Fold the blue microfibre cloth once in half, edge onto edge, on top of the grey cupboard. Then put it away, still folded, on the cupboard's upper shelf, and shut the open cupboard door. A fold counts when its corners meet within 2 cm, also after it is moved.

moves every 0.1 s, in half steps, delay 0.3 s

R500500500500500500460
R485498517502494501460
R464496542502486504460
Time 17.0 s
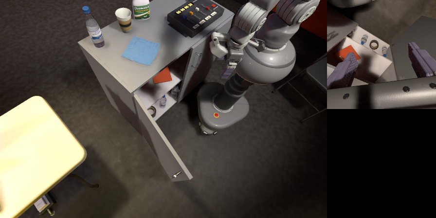C565 R569632364500600500499500400094e610509401

R440492571503476506500
R420490592504470509460
R411488605506464510472
R405488611506462510500
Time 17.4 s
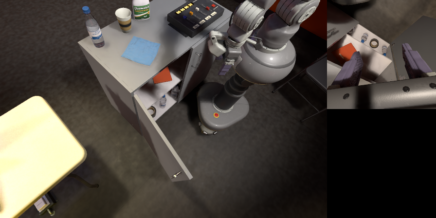C565 R566632367499600501503501400063e610509402

R405488614506462510500
R404486613506462510500
R404486613506462510500
R404486613507462511500
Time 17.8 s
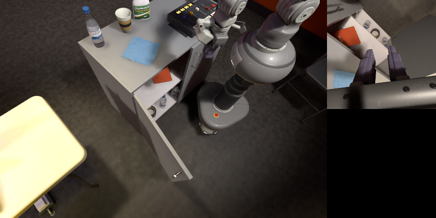C565 R552630384494600502523504403026e608509407

R404488613506462513500
R404488613506462513500
R404488613505462512500
R404486613506462510500
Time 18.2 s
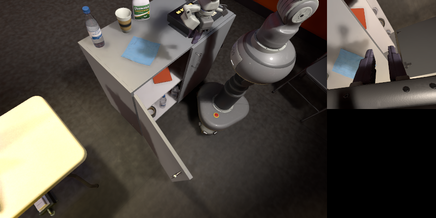C565 R537628403488599503543508410026e603510415

R405486611506462510500
R406488609507462511500
R411488601506466510500
R422490589506470510500
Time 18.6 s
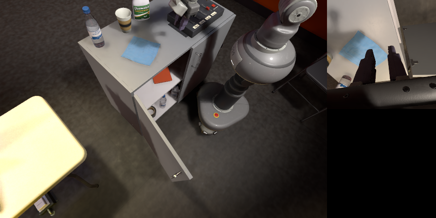C565 R521626421481598503560514421026e598513424

R444492564502478508500
R469496537
R486498515501494503500
hold
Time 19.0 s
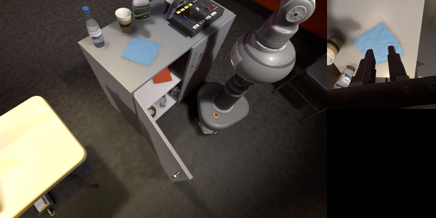C565 R507624437476597502573519435026e592519434

hold
hold
R493524484500494496500
R483552467502486489500
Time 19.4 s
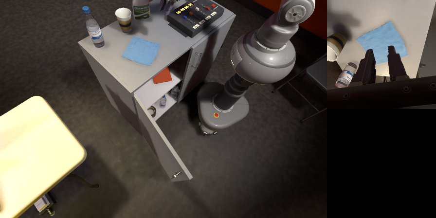C565 R505624440474597501576521438026e590520437

R472582449503478483500
R465598440505472480500
R464606435503470479500
R462610434504470477500
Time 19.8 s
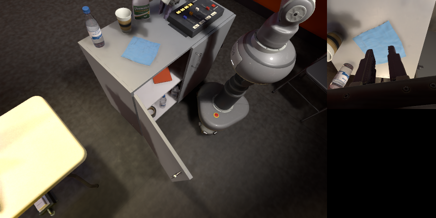C565 R503629438477597500579518441026e587522437

R461612433503470479500
R464612435503470479500
R472606449503476483500
R483596467502484489500
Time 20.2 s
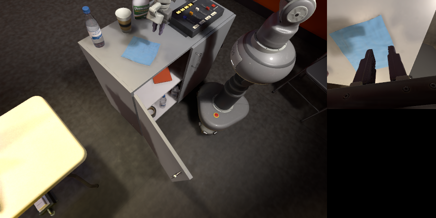C565 R497646427490600500589509455026e573536435

R491580483
R497564494
R498540499
R500520500
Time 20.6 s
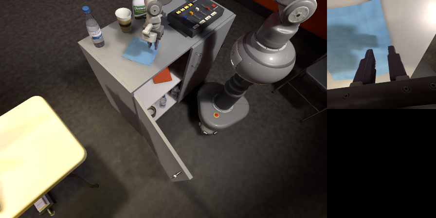C565 R492663419500600500594500467026e560553431

hold
hold
hold
R500500500
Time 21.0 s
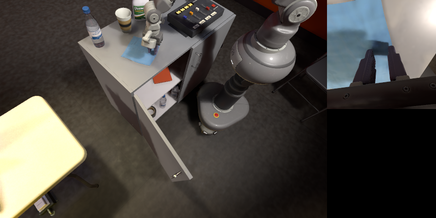C565 R492669419500600500595500468026e558559430

R500504500
R500508500
R500510500
R500510500
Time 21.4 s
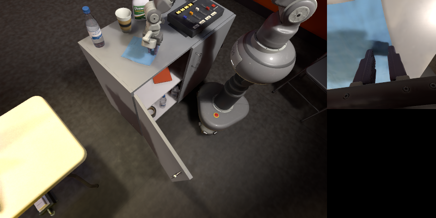C565 R492670419500600500595500468026e558559430

R500510500
R500510500
R500512500
R502512501
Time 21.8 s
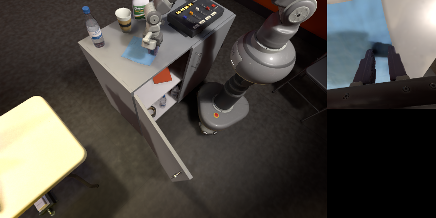C565 R492671419500600500595500468026e557560430

R502512501
R503512499
R501512498
R500500500
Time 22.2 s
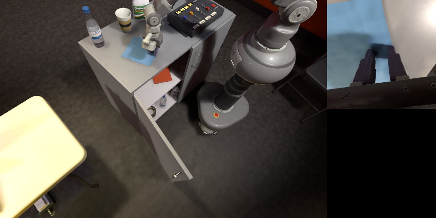C565 R492673419500600500595500468026e557561430

hold
hold
hold
hold
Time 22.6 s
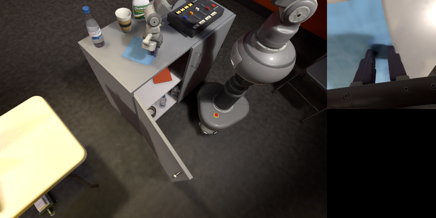C565 R492674419500600500595500468026e556562430

hold
R503502499
R503504499500500500490
R501504498500500500490
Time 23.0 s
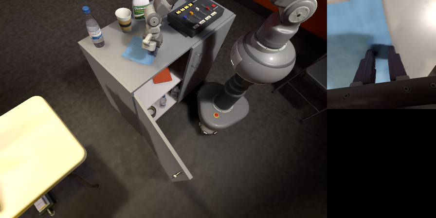C565 R492674419500600500595500468026e556561430

R500504500500500500490
hold
hold
R500504500500500500492
